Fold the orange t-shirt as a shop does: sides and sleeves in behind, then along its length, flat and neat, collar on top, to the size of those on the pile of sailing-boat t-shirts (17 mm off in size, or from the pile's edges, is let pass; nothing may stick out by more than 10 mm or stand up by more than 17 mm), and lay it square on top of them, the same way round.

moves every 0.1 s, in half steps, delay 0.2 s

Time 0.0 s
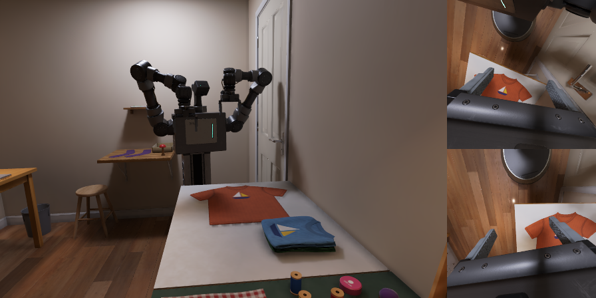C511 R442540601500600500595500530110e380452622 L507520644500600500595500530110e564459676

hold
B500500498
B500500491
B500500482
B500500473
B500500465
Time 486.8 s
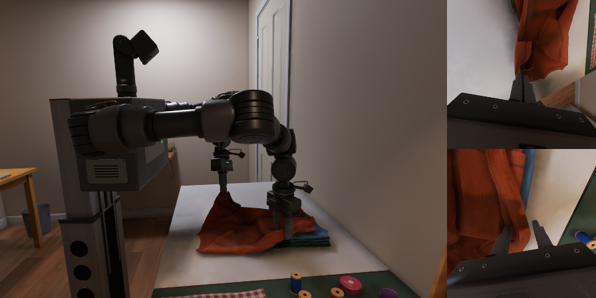C511 R542605432500600500546500411039e513509385 L496588486503594466456471415002e509500564

R495500507
R495500507500500500490
R495500507500500500490
R497500508500500500503
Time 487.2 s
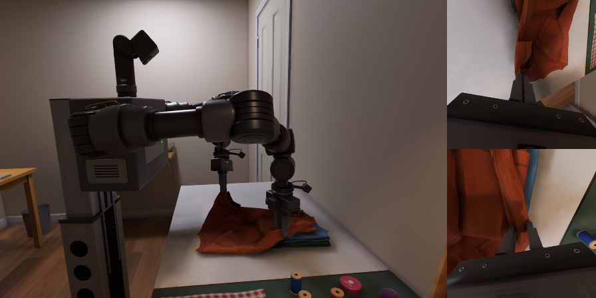C511 R542605433500600500546500411016e513509386 L496588486503594466456471415002e509500564

hold
hold
hold
hold
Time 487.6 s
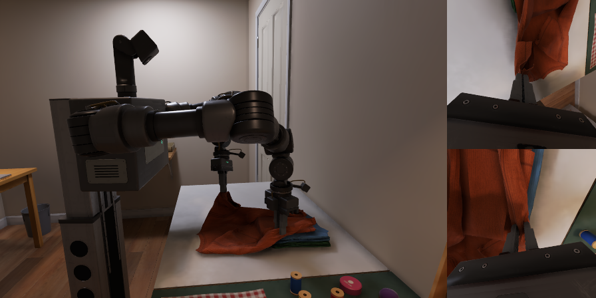C511 R541605434500600500546500411016e513509387 L496588486503594466456471415002e509500564

hold
R496500501500500498492
R493500505
R495498507
R497498506
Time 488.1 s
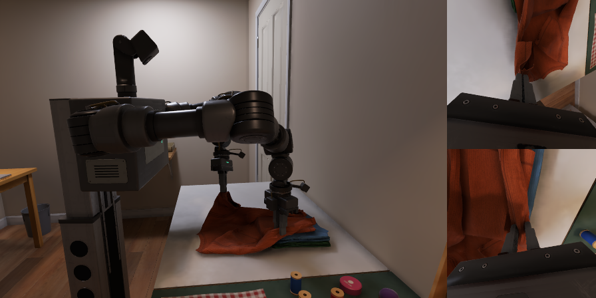C511 R541605435501600500546500411014e513509387 L496588486503594466456471415002e509500564

R498500504500500500497
hold
R500500500502500500504
R500500500502500500495
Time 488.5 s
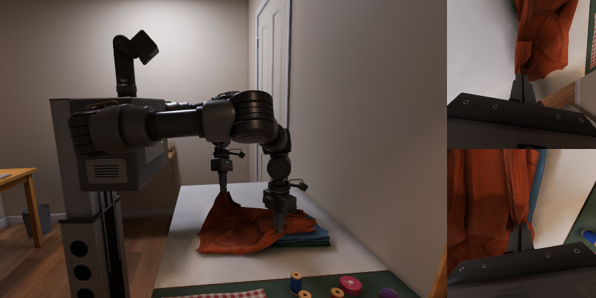C511 R540605436501600500546500411003e513509387 L496588486503594466456471415002e509500564

hold
hold
hold
hold
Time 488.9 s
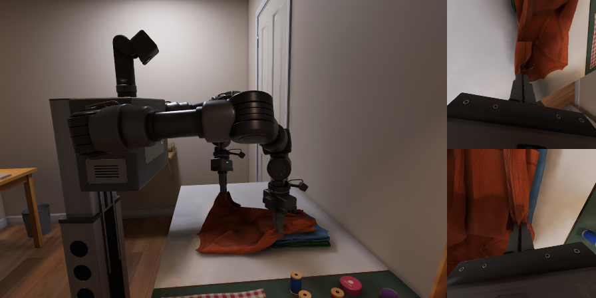C511 R540605436501600501546500411003e513509387 L496588486503594466456471415002e509500564

hold
R500496498500504502500
R503490494502508502500
R503482490504512501500
R504480486504514501500
R504482486504516502500
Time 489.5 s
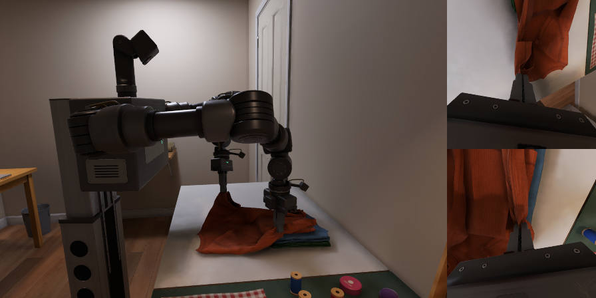C511 R541603435500600501543501410003e513509385 L496588486503594466456471415002e509500564

R506488485506518503500
R506494483506518503500
R504498480504518501500
R504500480504518501500
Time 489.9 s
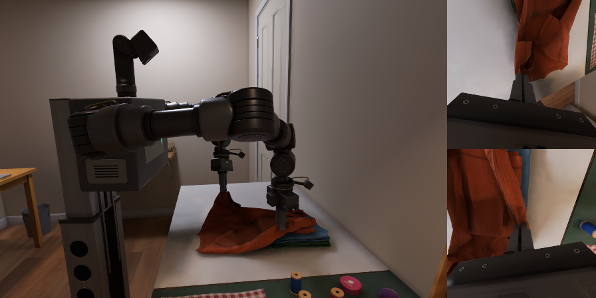C511 R542600432499600505532505405003e512508380 L496588486503594466456471415002e509500564

R503500478504518501500
R503500478504518502500
R505500478502516502500
R504500480502514502500
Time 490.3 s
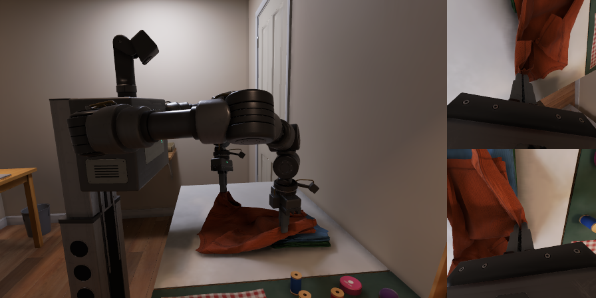C511 R542600428499600508520508402003e511509374 L496588486503594466456471415002e509500564

R502500486502510500500
hold
hold
hold
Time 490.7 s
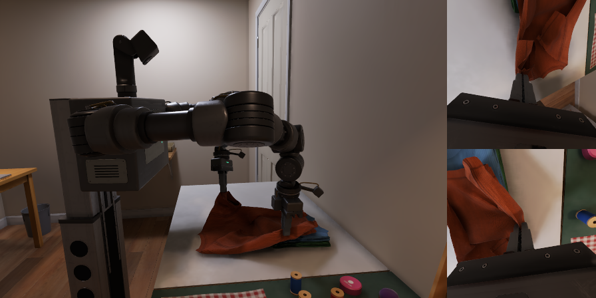C511 R543600424499600509511509401003e510510371 L496588486503594466456471415002e509500564

hold
hold
hold
hold
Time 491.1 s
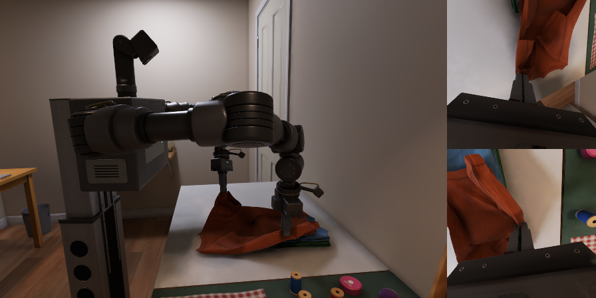C511 R543600424499600509511509401003e510510371 L496588486503594466456471415002e509500564

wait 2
R500506498
R500512498
R500516498
R500514498502500500513e500502502
R500508498e499500496
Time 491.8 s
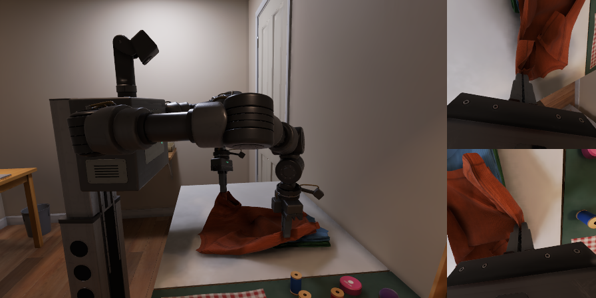C511 R543602424499600509511510401003e510511372 L496588486503594466456471415002e509500564

R500502500e500498500
hold
R500500500500500498514
hold
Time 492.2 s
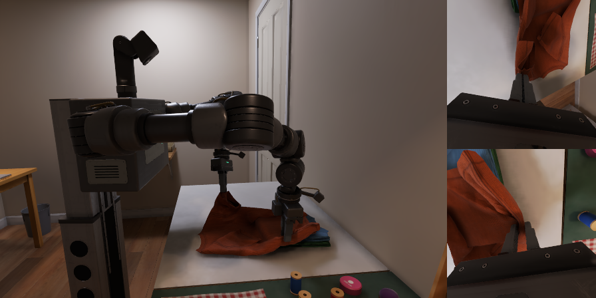C511 R543603424499599510511510401016e510511371 L496588486503594466456471415002e510500564

R500498500500500500500
hold
R500498500500500500510
R500500500
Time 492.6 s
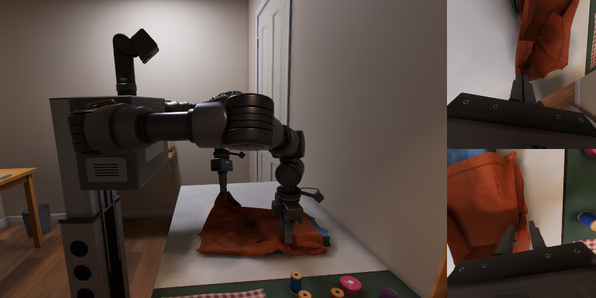C511 R543603424499599510511510401030e510511371 L496589486503594466456471415002e510500564

hold
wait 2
R500492500500498500500
R500482502500496500500
R502468502498492500500
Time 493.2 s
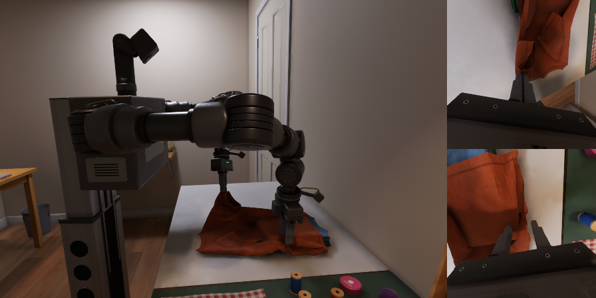C511 R543603424499599510511510401040e510511371 L496588486503594466456471415002e510500564

R502460502498488498500
R506464503500486498500
R508474503500482498500
R507486505498476498500
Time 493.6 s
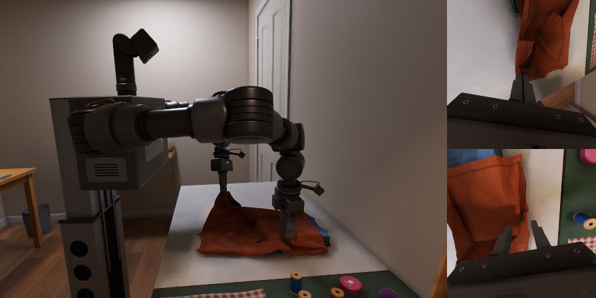C511 R544597424500600510518510402040e509506372 L496588486503594466456471415002e510500564

R509494505497470496500
R511500507499466496500
R511502509499464496500
R513500512499466496500
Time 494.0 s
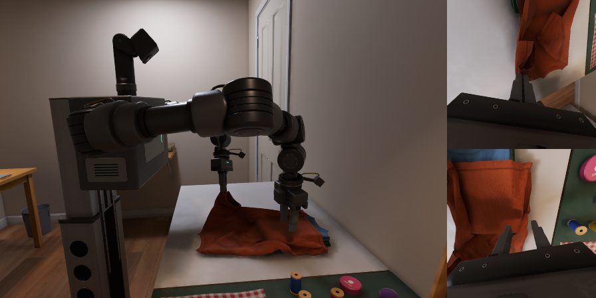C511 R545594425500600508536508407040e510503375 L496588486503594466456471415002e510500564

R515500512497466496500
R516500514497466494500
R516500516497466494500
R518500518499466496500
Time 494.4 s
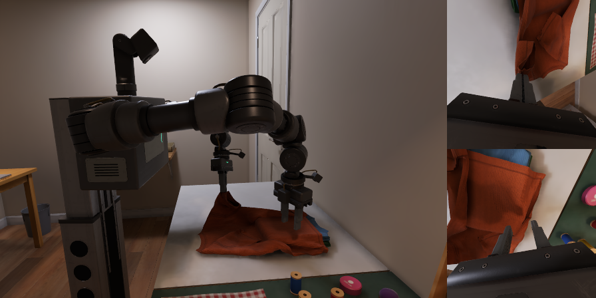C511 R548595427501600507558505419040e511502379 L496588486503594466456471415002e510500564

R520500519499466496500
R522500521499464496500
R522502521497466494500
R523502523497466494500
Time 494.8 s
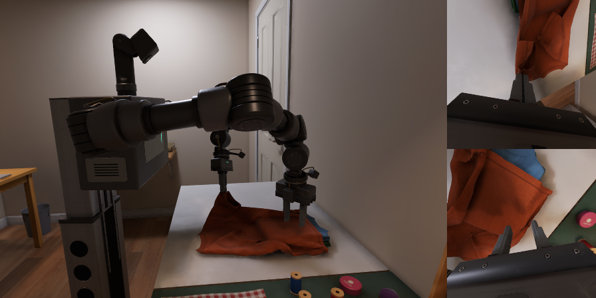C511 R552594431503600506576502436040e512501386 L496588486503594466456471415002e510500564

R525502525499466496500
R525502527499466496500
R527502530499464496500
R528502530497466494500
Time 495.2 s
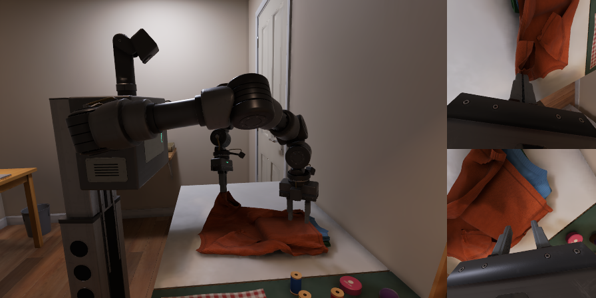C511 R557595436505600505590498457040e513501394 L496588486503594466456471415002e510500564

R530502532497466494500
R530504532497466494500
R532504532499466496500
R530504532499468496500
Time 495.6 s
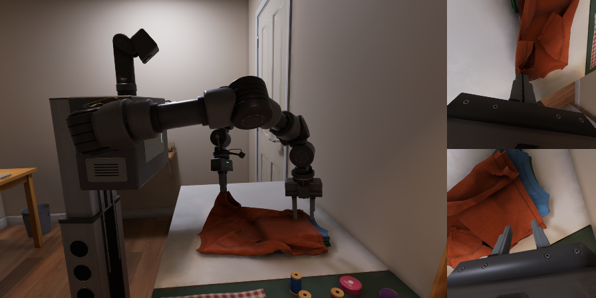C511 R563596442507600505598494480040e513502404 L496588486503594466456471415002e510500564

R528504530499472496500e498530546
R521504525499478496500
R516504518498484498500
hold
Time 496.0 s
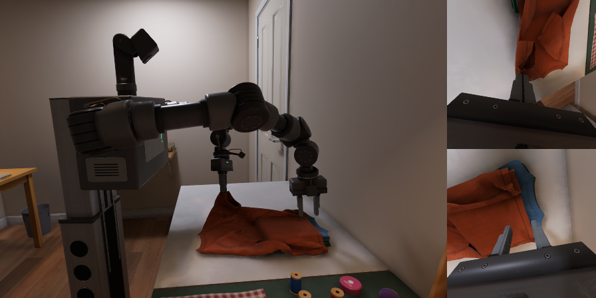C511 R570596449509599505600491502040e512507414 L496588486503594466456471415002e510500564

R502500502
hold
hold
hold
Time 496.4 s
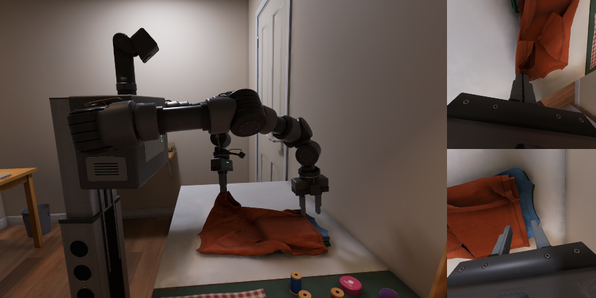C511 R571597451509599505599490507040e512508417 L496588486503594466456471415002e510500564

R500504500
R498508500500500502500
R498514500499500506500
R498518498499500508500
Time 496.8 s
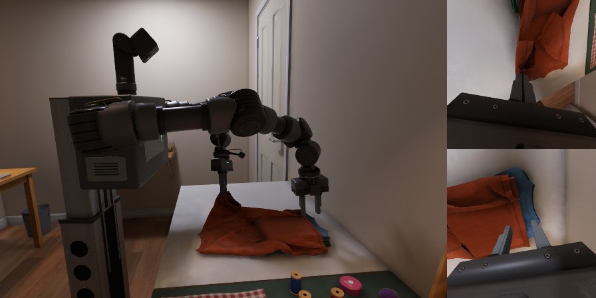C511 R571597450509599505599490507040e512508417 L496588486503594466456471415002e510500564

R498522500499500508500
R498522500499500506500
R498520500499500506500
R498520500499500506500
